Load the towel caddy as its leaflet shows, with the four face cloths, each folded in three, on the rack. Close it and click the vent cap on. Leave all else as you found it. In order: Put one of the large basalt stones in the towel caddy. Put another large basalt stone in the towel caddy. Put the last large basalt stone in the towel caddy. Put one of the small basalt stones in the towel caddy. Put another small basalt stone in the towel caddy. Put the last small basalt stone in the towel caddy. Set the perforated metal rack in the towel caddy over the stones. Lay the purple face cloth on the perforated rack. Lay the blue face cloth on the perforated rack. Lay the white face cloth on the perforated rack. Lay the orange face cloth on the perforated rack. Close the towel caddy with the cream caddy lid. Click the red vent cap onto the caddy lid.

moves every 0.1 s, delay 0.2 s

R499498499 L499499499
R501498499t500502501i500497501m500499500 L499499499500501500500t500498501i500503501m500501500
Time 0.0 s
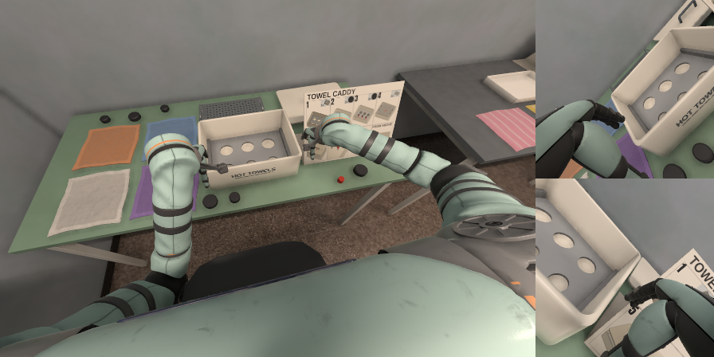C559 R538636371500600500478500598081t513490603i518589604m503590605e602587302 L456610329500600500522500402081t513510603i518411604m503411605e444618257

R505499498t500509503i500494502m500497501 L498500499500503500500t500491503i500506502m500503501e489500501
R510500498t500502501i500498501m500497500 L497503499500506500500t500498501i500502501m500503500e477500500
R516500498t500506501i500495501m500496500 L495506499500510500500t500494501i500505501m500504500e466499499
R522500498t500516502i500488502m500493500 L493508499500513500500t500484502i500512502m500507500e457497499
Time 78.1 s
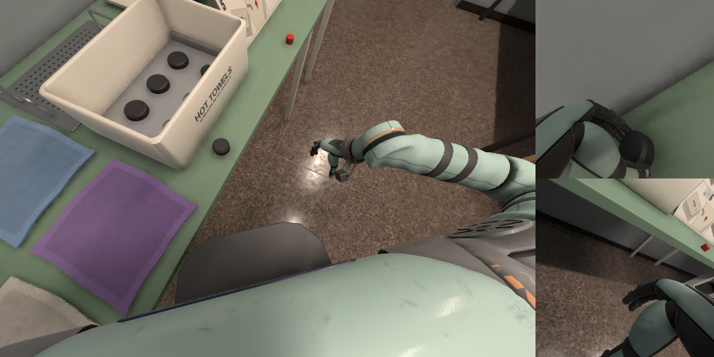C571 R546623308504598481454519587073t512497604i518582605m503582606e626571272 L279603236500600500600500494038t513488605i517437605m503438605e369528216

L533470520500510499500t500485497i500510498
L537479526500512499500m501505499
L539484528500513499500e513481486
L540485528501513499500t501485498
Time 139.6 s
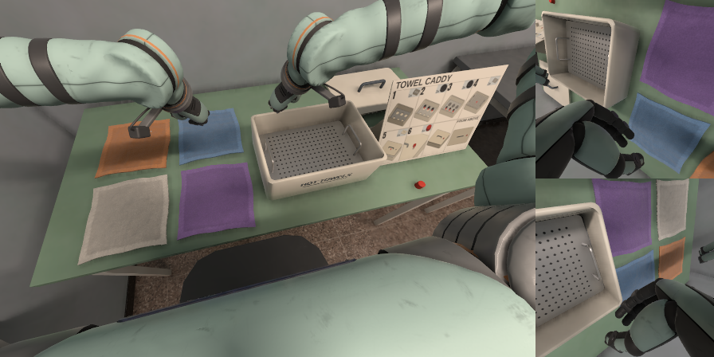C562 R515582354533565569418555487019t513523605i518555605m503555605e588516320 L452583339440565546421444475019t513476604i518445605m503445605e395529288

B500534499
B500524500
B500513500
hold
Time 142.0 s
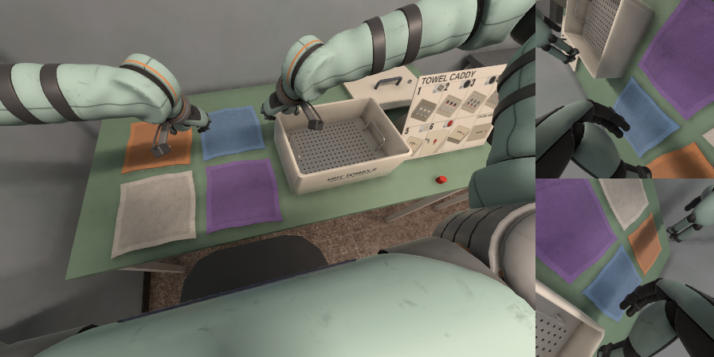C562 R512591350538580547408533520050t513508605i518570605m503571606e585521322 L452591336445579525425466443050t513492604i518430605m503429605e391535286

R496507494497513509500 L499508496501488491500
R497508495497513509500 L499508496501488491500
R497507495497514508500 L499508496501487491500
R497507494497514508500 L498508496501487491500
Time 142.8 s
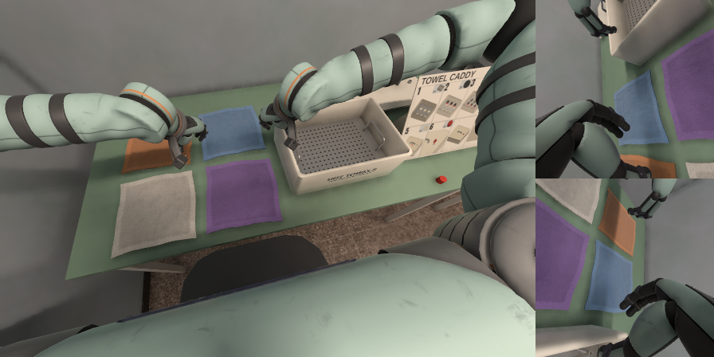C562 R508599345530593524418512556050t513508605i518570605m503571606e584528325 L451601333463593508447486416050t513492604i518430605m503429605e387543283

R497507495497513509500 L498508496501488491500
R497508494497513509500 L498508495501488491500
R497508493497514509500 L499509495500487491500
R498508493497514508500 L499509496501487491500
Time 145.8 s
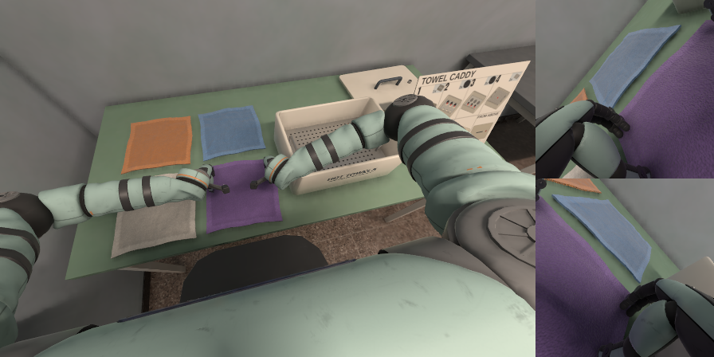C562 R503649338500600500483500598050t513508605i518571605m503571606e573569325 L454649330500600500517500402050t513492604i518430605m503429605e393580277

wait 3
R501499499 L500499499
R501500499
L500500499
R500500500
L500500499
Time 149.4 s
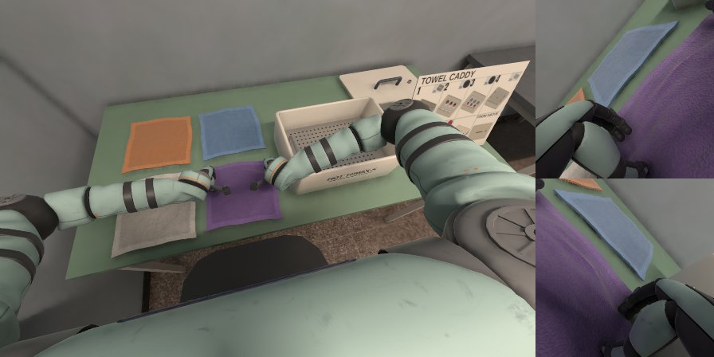C562 R503651339500600500483500598036t513514604i518563605m504563605e572571325 L454651330500600500517500401036t513485604i518437605m503437605e394582277

Rt500504500i500495500m500496500 Lt500496500i500505500m500504500
R501502499i500495500m500496500 Lt500496500m500504500
Rt500504500i500495500 Lt500496500i500505500m500504501
R501501499i500495500m500496501 Lt500496500i500505500m500504501
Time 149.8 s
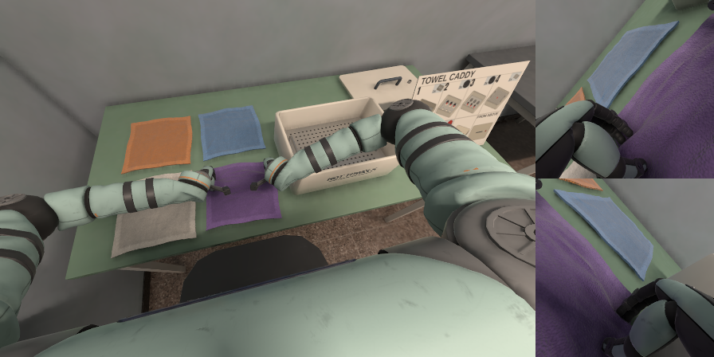C562 R503651339500600500483500598029t513517604i518558605m504559605e572571325 L454651330500600500517500401028t513482604i518442605m503442605e394582277

Rt500504500i500495500 Lt500495500m500504500
Rt500504500i500495500m500496500 Lt500495500i500505500m500505500
Rt500504500i500495500m500495500 Lt500495500i500505500m500505500
Rt500504500i500494500 Lt500495500i500505500m500504500
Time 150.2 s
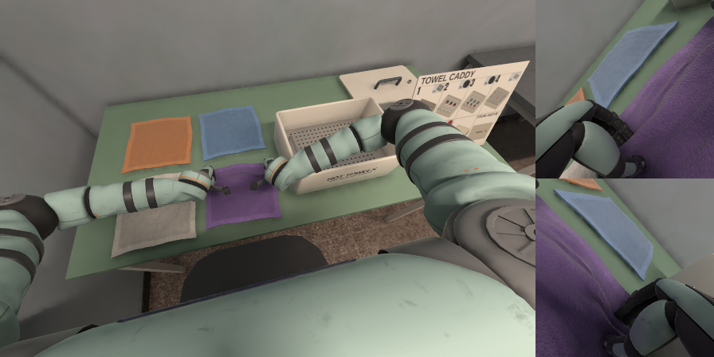C562 R503651339500600500483500598021t513519604i518552605m504555605e572571325 L454651330500600500517500401019t513478605i518447605m503447605e394582277

Rt500505500i500494500m500496500 Lt500495500i500505500m500504500
R501501499t500505500i500494500m500496500 Lt499495500i500505500m500504500
Rt500505500i500494499m500496500 Lt499494500i500505500m500504501
Rt499505500i500494499m500496501 Lt500494500i500506500m500504501
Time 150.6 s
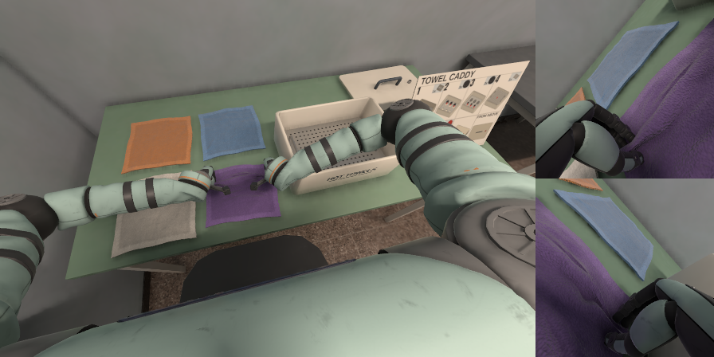C562 R503651339500600500483500598012t513523605i518546606m504549605e572571325 L454651330500600500517500401009t513474605i518452606m503452605e394582277

Rt499506500i500494499m500496501 Lt500493499i500507499m500505500
Rt499507500m500496500 Lt500497499i500508498m500506499
Rt499502500i500495499m499495500 L500501499m500507499
R501501499t499502499i499498500m499494500 Lt500490497m500503498
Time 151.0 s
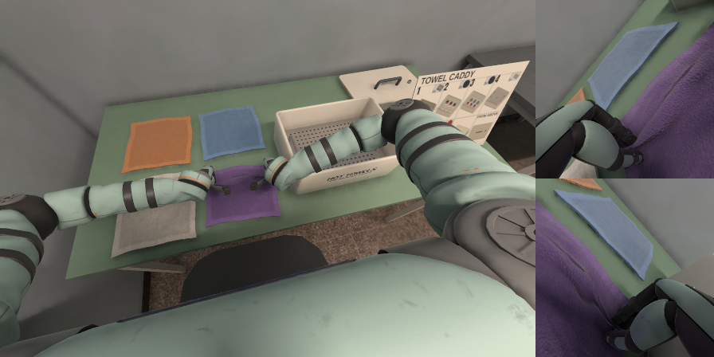C562 R503651339500600500483500598006t513524606i518542605m504545606e572571325 L454651330500600500517500401005t513473606i519456606m503455606e394582277

Lt501479493i498512495m501505497
Rt500511498i499494498m500499499 Lt503469487i497518491m501507495
Rt501522494i498488495m501497497 Lt503468486i496519490m501509495
R501501499t503531488i498483491m501494495
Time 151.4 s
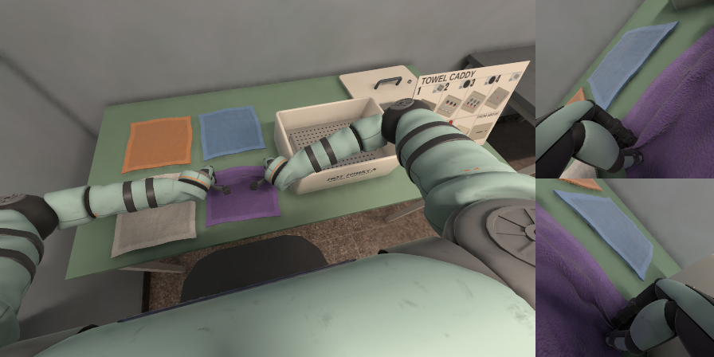C562 R503651339500600500483500598005t513523605i518541605m503541606e572571325 L454651330500600500517500401002t513472605i520458606m504457605e394582277

Rt503533486i496481490m501491495 Lt503469486i497520490
Ri495482490
hold
R501502500t504532486i497480489
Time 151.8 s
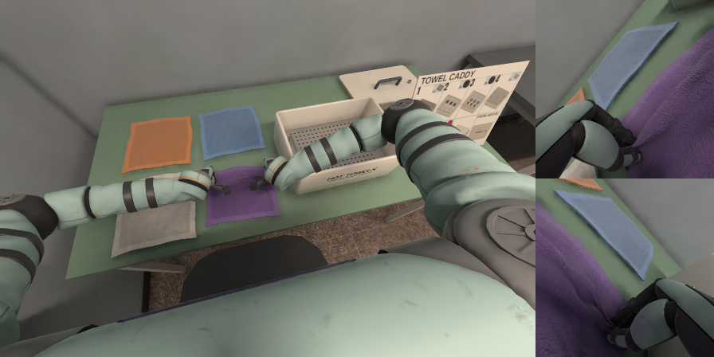C562 R503651339500600500483500598002t512526605i518541605m502541605e572571325 L454651330500600500517500401002t513471605i518457606m505457605e394582277

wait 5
R502501499
hold
R501501500i497480489
L499501499
R501502500
hold
hold
hold
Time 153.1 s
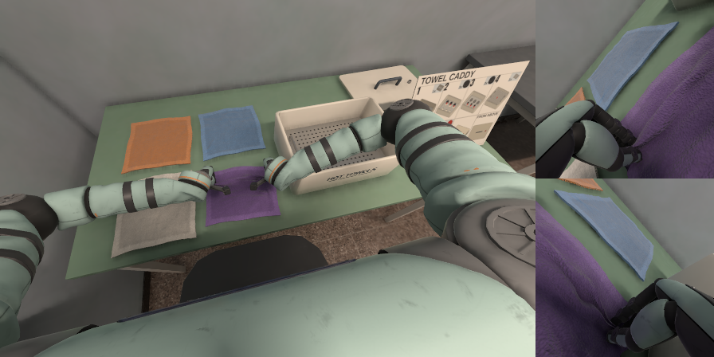C562 R503651339500600500483500599002t512526605i518541605m502541605e572571325 L454651330500600500517500401002t513471605i518457606m505457605e394582277

R501501500
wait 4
R501502499
hold
hold
R501500500 L499499499
R501497499 L499497499
R502492499 L499492499
R502487498 L499486498
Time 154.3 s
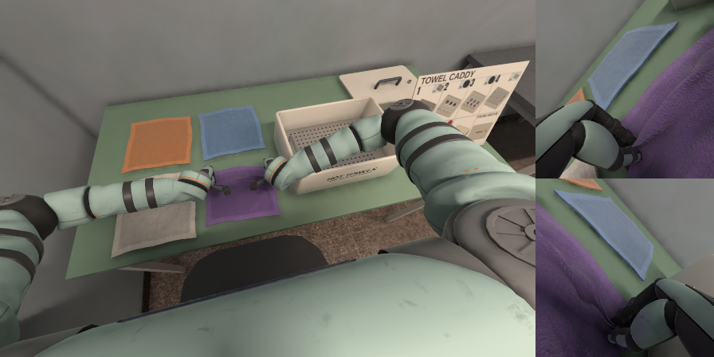C562 R503651339500600500483500599002t512527605i518541605m502541605e572571325 L454651330500600500517500401002t513471605i518457606m505457605e393581277

R501481497 L500480497
R501476497 L499476496
R501473497e503483504 L499474496
R500473497501499500500e502483504 L499473497
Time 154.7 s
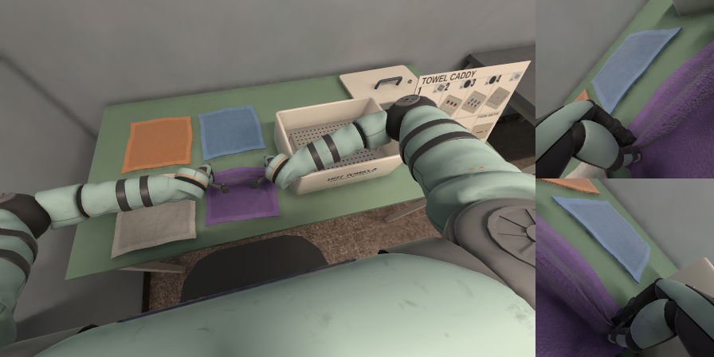C562 R504645338500600500483500598002t512527605i518541605m502541605e574567326 L453644329500600500517500402001t513471605i518457606m505457605e391578276

R500472497e502482504 L498472496500499501500
R500472497 L498471495
R500472497 L499471495500499500500e494483503
R499471497500499499500 L498472495e495482504
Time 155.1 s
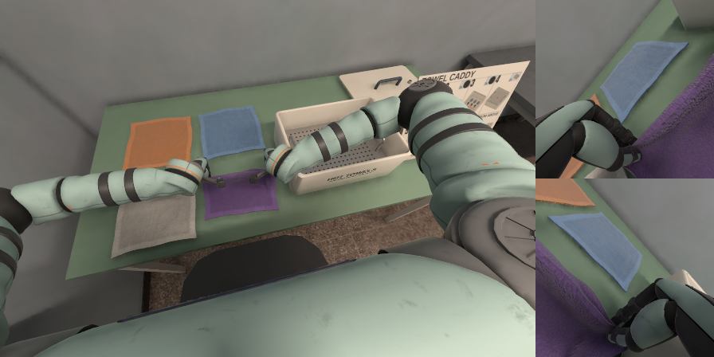C562 R503633337499600501482499598002t512527605i518542605m502541605e576559327 L453633327500600500518500402001t513471605i518457606m505457605e388572277

R499471497 L498472495
R499471497499499500500 L498471495500499500500
R499471497 L498471496
R500472497500499500500 L498471496
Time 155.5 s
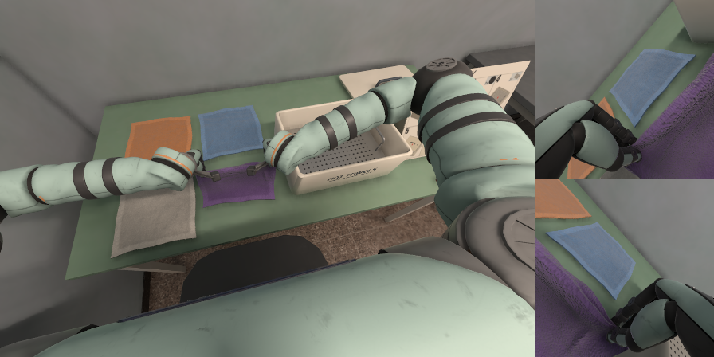C562 R503620336500600501481499598002t512527605i518542605m502541605e576550328 L452620325500600500519500402001t513471605i518456606m505457605e386565278

R500472497 L498471495500499501500
R499471497 L499471496
R500471498500499500500 L499471497499499500500
R500471499 L499471497
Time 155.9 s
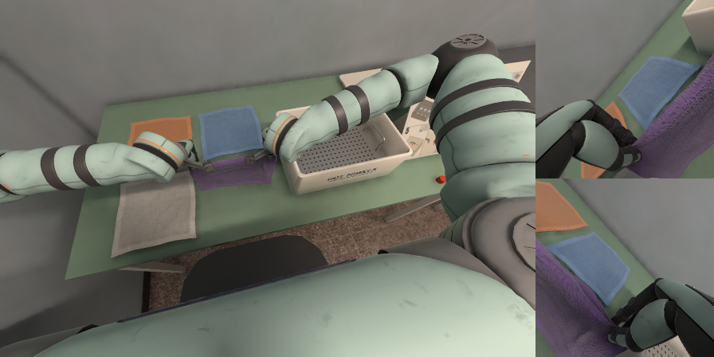C562 R502608335500600500480500598002t513527605i518542605m502541605e577542329 L452608324500600501520501402001t513471605i518456606m505457605e385557279

R501471499 L500471498500499500500
R501471499 L500471498
R501471499500499499500 L500471498
R500471500 L500471499
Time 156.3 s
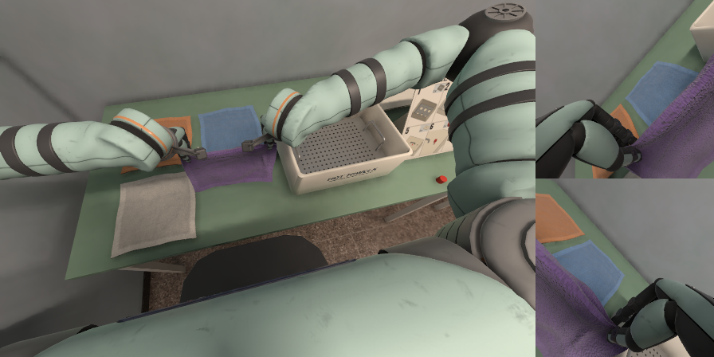C562 R502596334499600500479500598002t513527605i518542605m502541605e578533327 L451595323500600500522500402001t513471605i518456606m505457605e384547280

R500473500 L500473499500499500500
R501475500 L500475499
R501479500 L500479499
R501484500 L500484499
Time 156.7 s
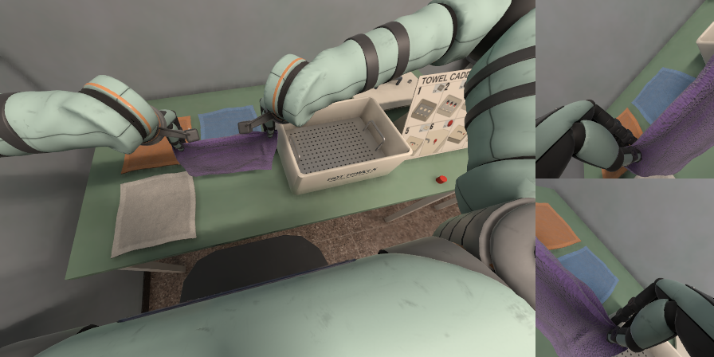C562 R502584334500600500478500597002t513527605i518542605m502541605e579524325 L451584323500600501522501403001t513471605i518456606m505457605e384538280

R501489500500499500500 L500489499
R500493500 L500493499
R500496500 L500496499
R501498499
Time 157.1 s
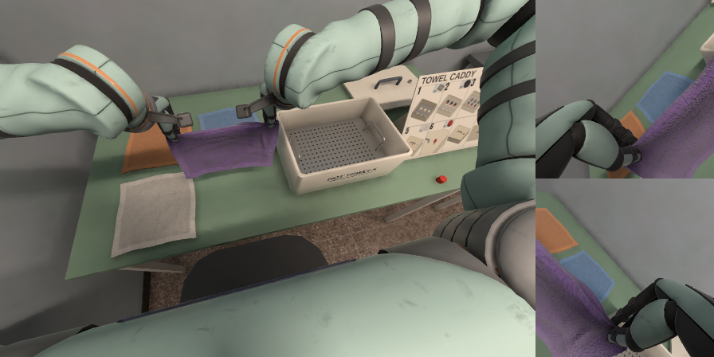C562 R502578335500600500477500597002t513527605i518542605m502541605e580521324 L451578323500600501522501403001t513471605i518456606m505457605e384534280

hold
hold
hold
hold
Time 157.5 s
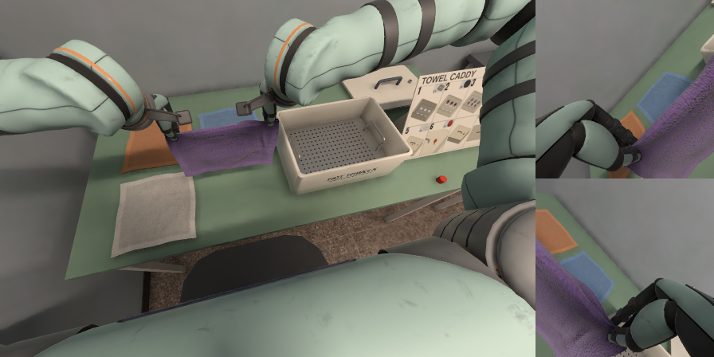C562 R502577334500600500477500597002t513527605i518542605m502541605e580521324 L452577323500600500522501403001t513471605i518456606m505457605e384534280

hold
hold
hold
hold
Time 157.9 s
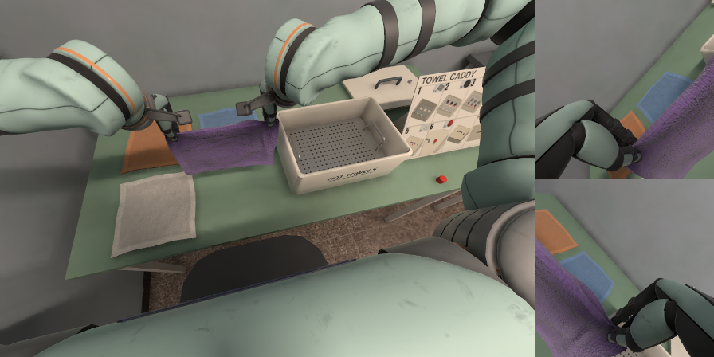C562 R502577334500600500477500597002t513527605i518542605m502541605e580521324 L452577323500600501522501403001t513471605i518456606m505457605e384534280

hold
hold
hold
hold
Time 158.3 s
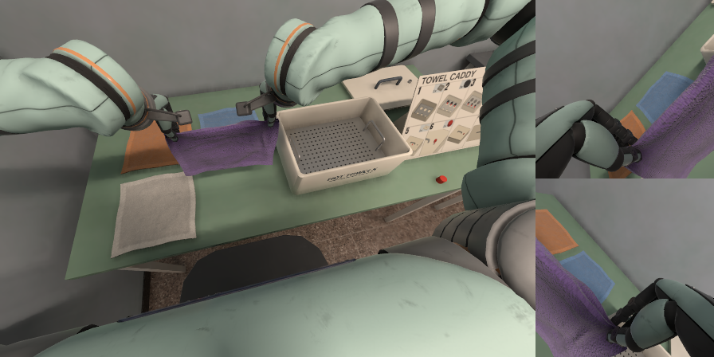C562 R502577334500600500477500597002t513527605i518542605m502541605e580521324 L452577323500600500522501403001t513471605i518456606m505457605e384534280

hold
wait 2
R500497501 L499497501
R499494504 L498494504
R498490508 L498490509
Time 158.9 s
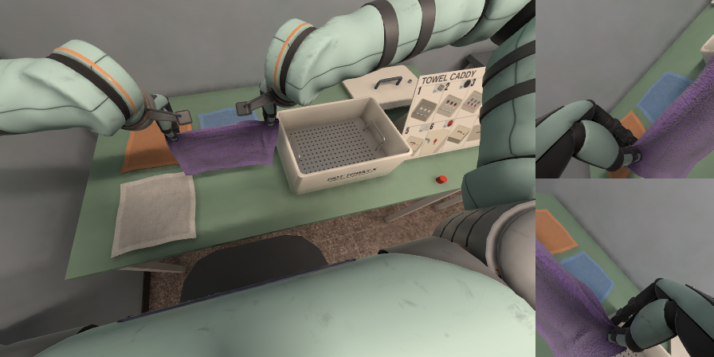C562 R502577335500600500477500597002t513527605i518542605m502541605e580521324 L451577323500600500522500403001t513471605i518456606m505457605e384534280

R497487512500501500500 L497487513499500500500
R497486514 L497485514
R496486513 L497486513
R497489510 L498489509
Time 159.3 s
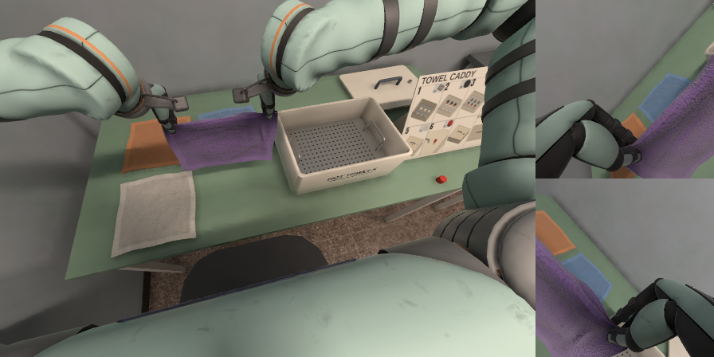C562 R501573339500600500478500597002t513527605i518542605m502541605e580519324 L450573328500600499522499403001t513471605i518457606m505457605e385532280

R499492506 L499492505
L500496502
R500498500 L500498500
hold
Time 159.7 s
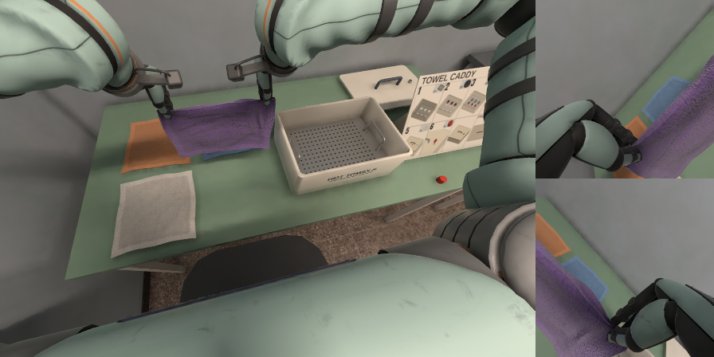C562 R500569343500600500478500597002t513527605i518542605m502541605e580518324 L450569331500600499522499403001t513471605i518457606m505457605e386531280

hold
hold
B500498500
B500491500
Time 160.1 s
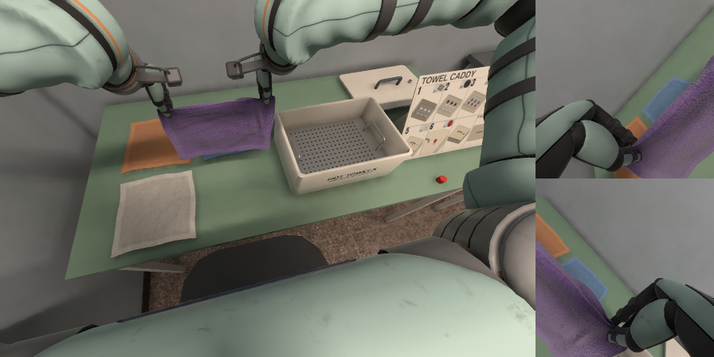C562 R499569343500600500478500598002t513527605i518542605m502541605e580519324 L450569332500600500522500403001t513471605i518457606m505457605e386531280

B500481500
B501471500
B501461501
B501453501
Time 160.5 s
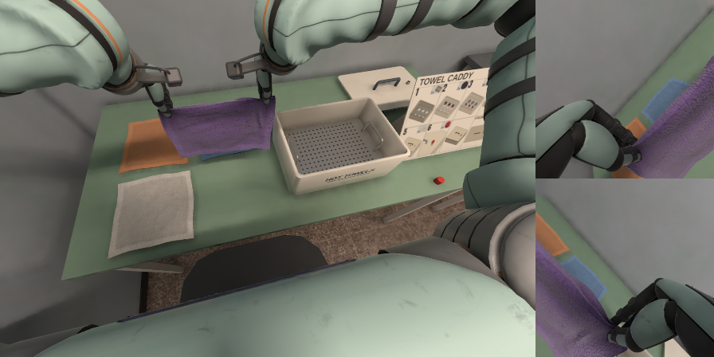C562 R500569343501600500478500598002t513527605i518542605m502541605e585519325 L450570332501600500522500403001t513471605i518457606m505457605e390531282

B501447500
B502442500
B502437501
B502435501
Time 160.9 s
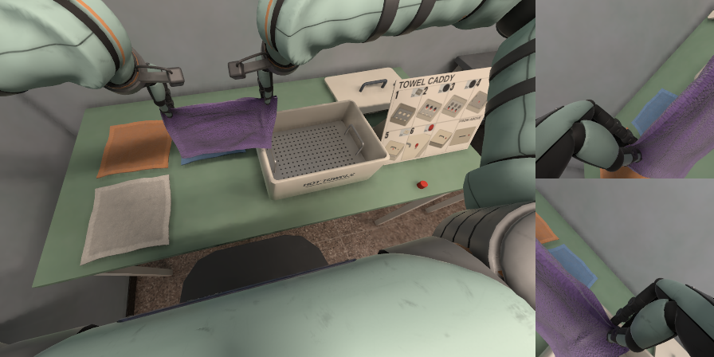C562 R500569343500600500478500598002t513527605i518542605m502541605e583519325 L450569332500600500522500403001t513471605i518457606m505457605e389531281

B501435500
B501435500
B502437501
B502441501
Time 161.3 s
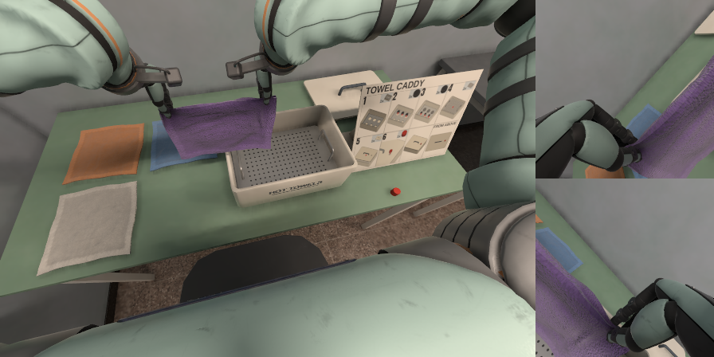C562 R499569343500600500478500598002t513527605i518542605m502541605e583519324 L450569332500600499522499403001t513471605i518457606m505457605e389531281

B501446500
B501452500
R497498497500500500500 B501461500
B501470500
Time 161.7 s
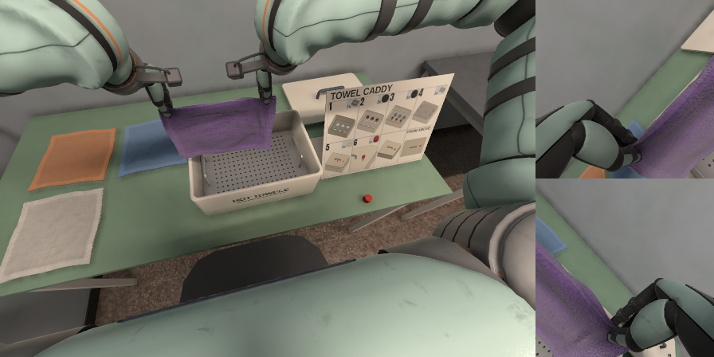C562 R499569343500600500478500598002t513527605i518542605m502541605e581519324 L449569332500600499522499403001t513471605i518457606m505457605e387531280

B500479500
B500489501
R497498498
hold
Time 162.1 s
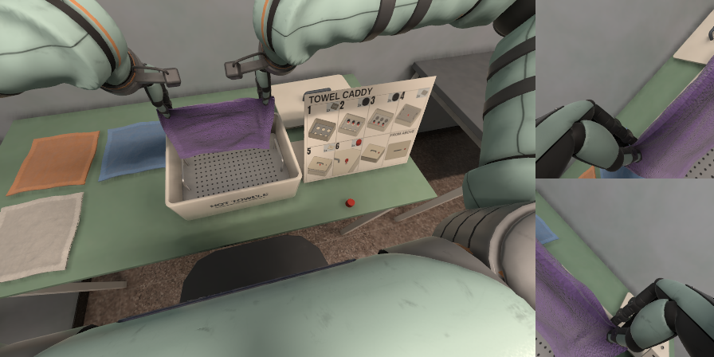C562 R499569343499600500478500597002t513527605i518542605m502541605e578518323 L449569331500600499522500403001t513471605i518457606m505457605e384531279

hold
hold
hold
hold
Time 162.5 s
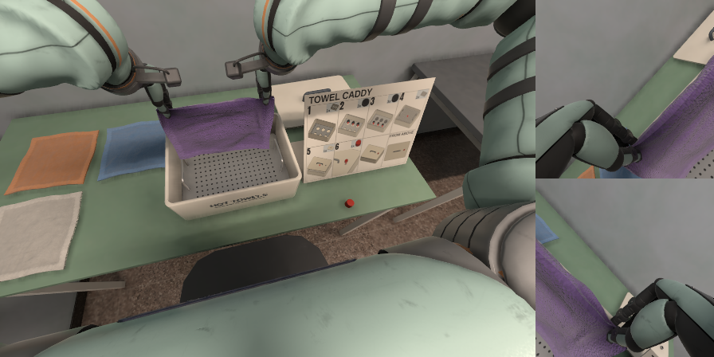C562 R500569343500600500478500598002t513527605i518542605m502541605e580519324 L450569332500600500522500403001t513471605i518457606m505457605e386531280

hold
hold
hold
hold
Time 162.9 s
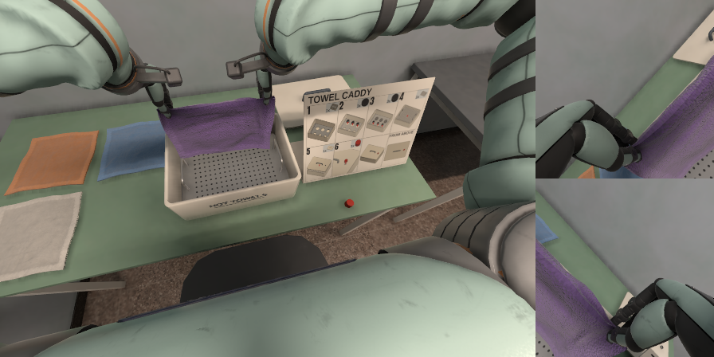C562 R499569343500600500478500598002t513527605i518542605m502541605e579519324 L449569332500600500522500403001t513471605i518457606m505457605e385531280

hold
hold
hold
hold
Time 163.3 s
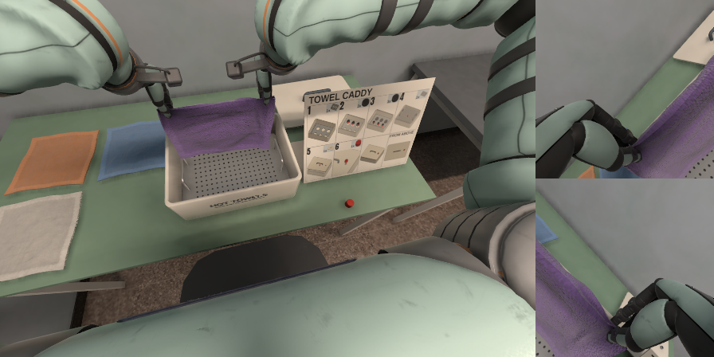C562 R499569343500600500478500598002t513527605i518542605m502541605e580519324 L450569332500600500522500403001t513471605i518457606m505457605e386531280

hold
hold
hold
R501500499 L500500499
R501502499 L501502499
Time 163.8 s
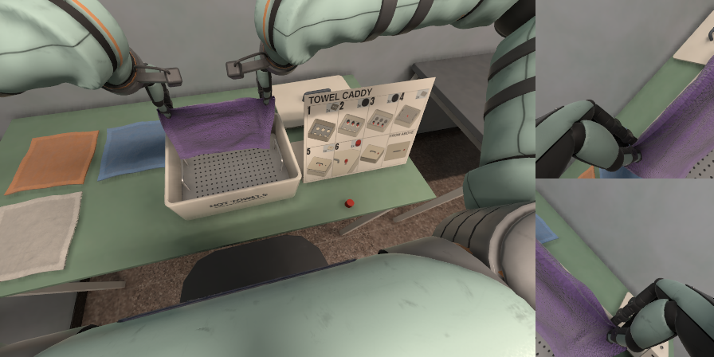C562 R499569343500600500478500598002t513527605i518542605m502541605e580519324 L450569332500600500522500403001t513471605i518457606m505457605e386531280

R501505500 L501505499
R501508500 L501508500
R500510500 L501511500
R501512501 L500512500
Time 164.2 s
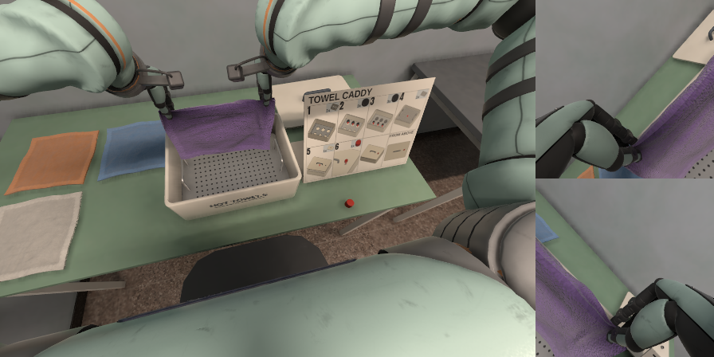C562 R500572343500600500478500598002t513527605i518542605m502541605e580520324 L450572332500600500522500403001t513471605i518457606m505457605e386533281

R501513501 L500512500
R501512500 L501512500
R501512500 L501512501
R501512501 L501513500
